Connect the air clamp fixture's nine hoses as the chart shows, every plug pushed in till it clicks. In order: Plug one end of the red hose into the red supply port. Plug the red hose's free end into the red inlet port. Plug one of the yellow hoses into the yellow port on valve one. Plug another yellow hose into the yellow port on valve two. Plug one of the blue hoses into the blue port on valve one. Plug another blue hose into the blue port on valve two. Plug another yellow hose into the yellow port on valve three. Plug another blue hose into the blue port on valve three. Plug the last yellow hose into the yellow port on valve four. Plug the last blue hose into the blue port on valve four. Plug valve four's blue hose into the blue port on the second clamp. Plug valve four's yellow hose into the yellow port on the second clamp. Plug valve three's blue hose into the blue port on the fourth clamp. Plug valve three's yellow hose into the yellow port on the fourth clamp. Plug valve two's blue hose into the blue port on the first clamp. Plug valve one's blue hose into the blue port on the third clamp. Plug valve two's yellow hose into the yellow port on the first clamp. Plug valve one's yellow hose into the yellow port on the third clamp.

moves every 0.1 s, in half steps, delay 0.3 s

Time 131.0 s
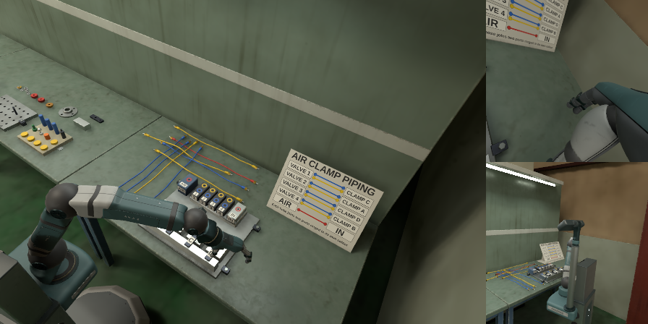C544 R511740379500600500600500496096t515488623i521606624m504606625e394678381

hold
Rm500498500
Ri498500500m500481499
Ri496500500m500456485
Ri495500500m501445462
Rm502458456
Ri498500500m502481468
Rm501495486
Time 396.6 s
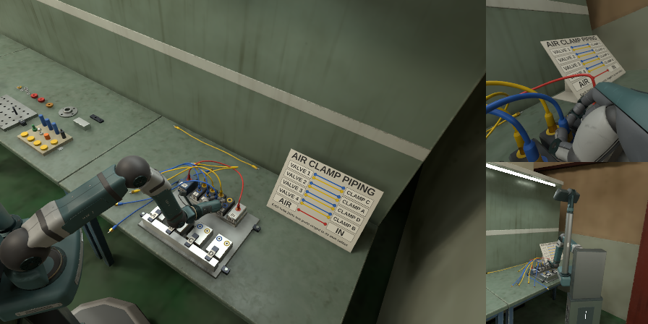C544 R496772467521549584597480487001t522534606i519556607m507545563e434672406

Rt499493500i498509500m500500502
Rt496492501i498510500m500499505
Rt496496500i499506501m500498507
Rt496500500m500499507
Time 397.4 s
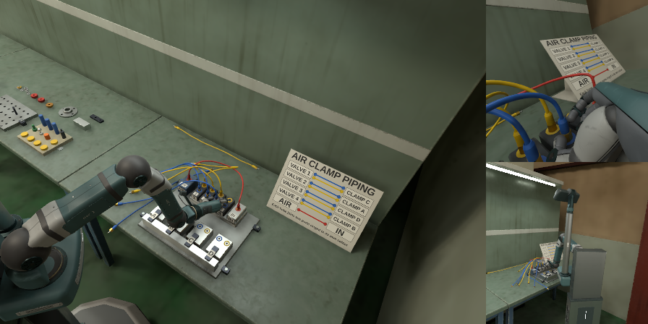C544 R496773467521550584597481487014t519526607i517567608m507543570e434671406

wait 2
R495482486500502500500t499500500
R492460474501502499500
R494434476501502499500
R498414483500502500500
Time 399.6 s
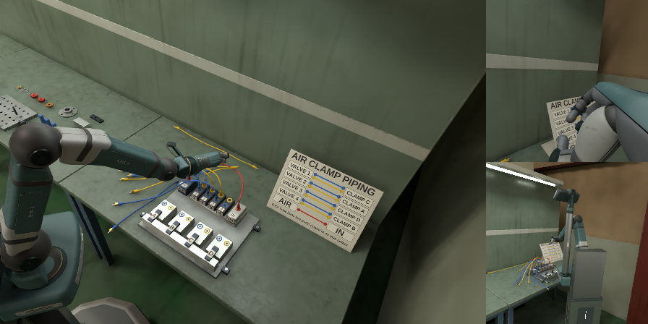C544 R494699453526570567593463502013t517527606i517566608m507543574e398621375

R501498477468488486500
R501498480469488485500
R499498479471488486500
R501500477469488488500
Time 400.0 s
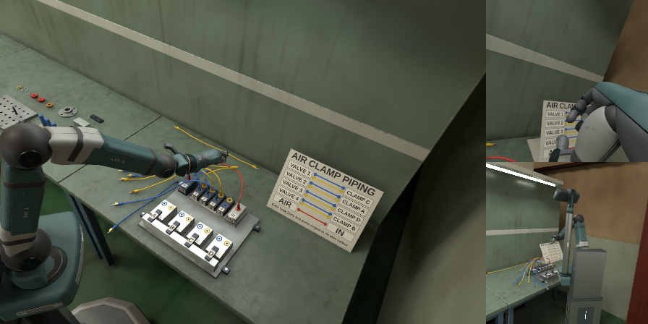C544 R494698448530581551587455519013t517527606i517566608m507543574e395620372

R499500479469488488500
R499498479469486488500
R499498479469486488500
R499500479469486488500
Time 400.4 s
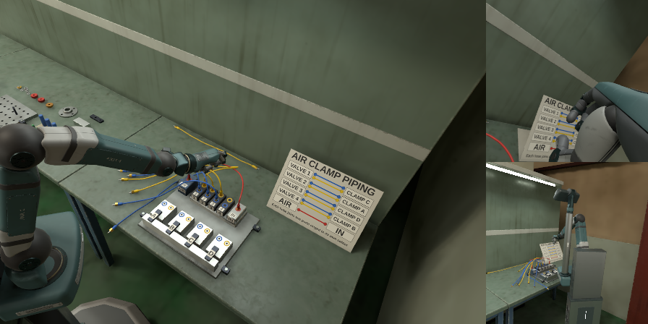C544 R494698443535587534580453537013t517527606i517566608m507543574e392619370

R501502477469486488500
R501500477469486488500
R499500479469484488500
R499500479471484489500
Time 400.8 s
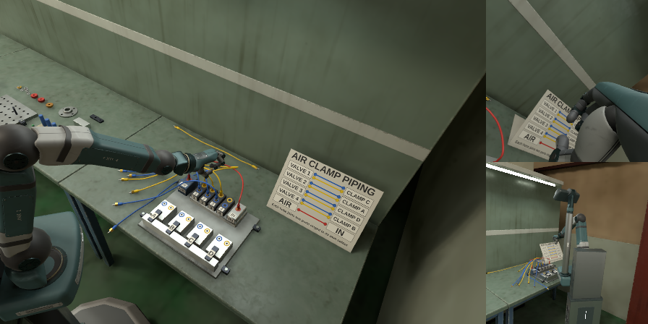C544 R494698438540589520572456554013t517527606i517566608m507543574e391618368

R498500477471484489500
R499502476471484489500
R501504477471484489500
R501508477471484489500
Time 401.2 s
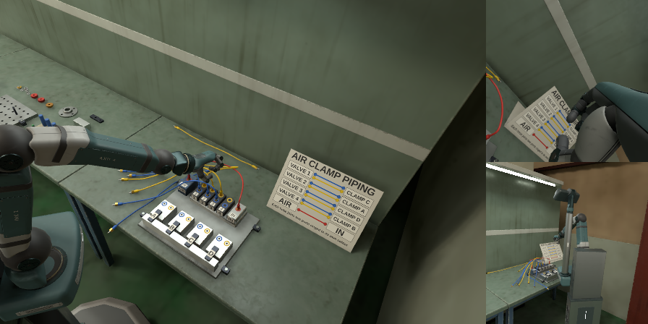C544 R494698432548588502559465573013t517527606i517566608m507543574e389618367

R498518477471482489500
R498532477471482489500t500498500i500502500
R501544477472484491500
R502552479476486492500
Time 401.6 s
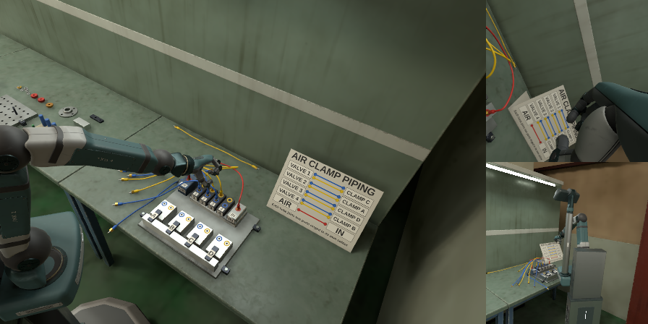C544 R495698428555583491548477585013t517527606i517566608m507543574e388617366

R501546483482488492500
R498536489487492495500
R499520493493496498500
hold
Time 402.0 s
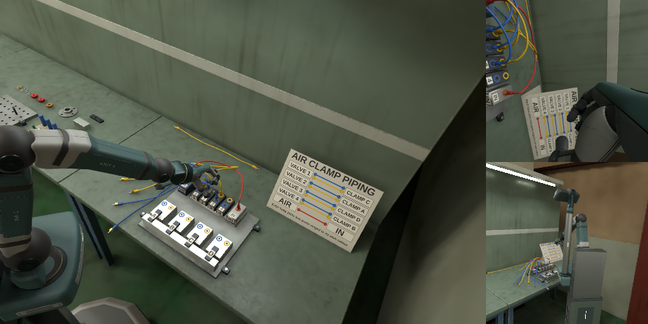C544 R495707422564574481534495594015t517526606i517568608m507543574e391618367

hold
hold
B503500504
B513500516
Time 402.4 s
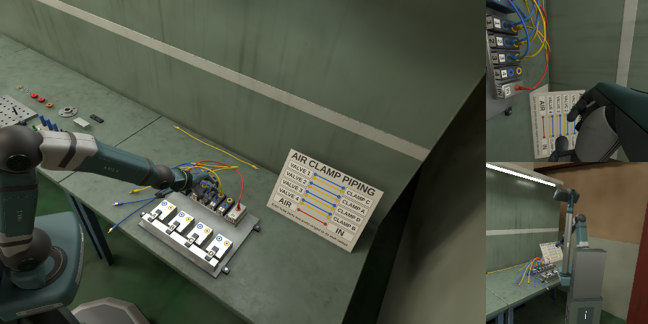C544 R495712420566572479530500595015t517526606i517568608m507543574e393619368

B527501533
R504504504 B540502549
B549503559
R500500503 B554503564
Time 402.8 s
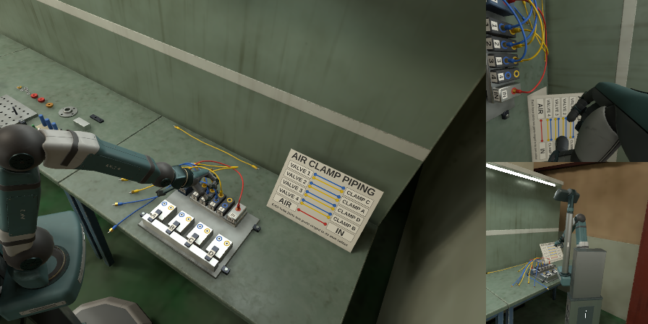C544 R495712423567572480529500596015t517526606i517568608m507543574e394619369

B554503564
R501500502 B549503559
B541502550
B530501534
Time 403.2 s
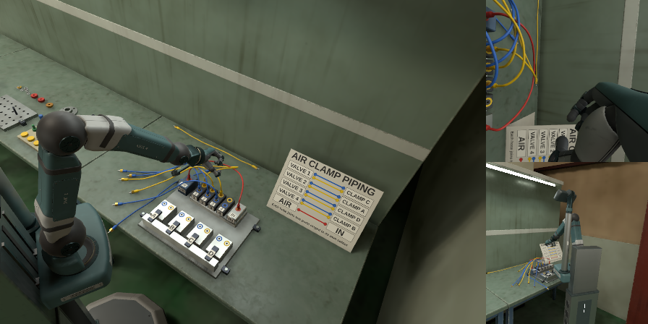C544 R499712454569572492512500599015t517526606i517568608m507543574e409619383

B516500518
R498498496
R498496494
hold
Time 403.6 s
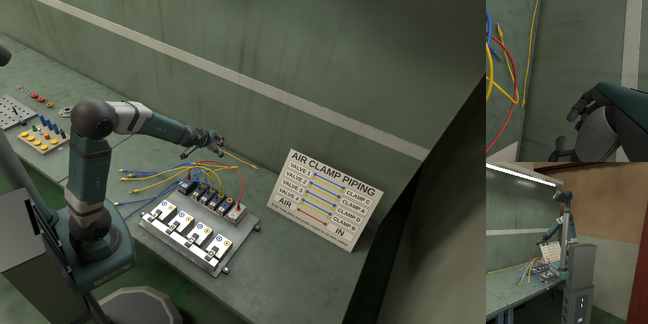C544 R500712481569572502497500600015t517526606i517568608m507543574e421619397

hold
hold
hold
hold
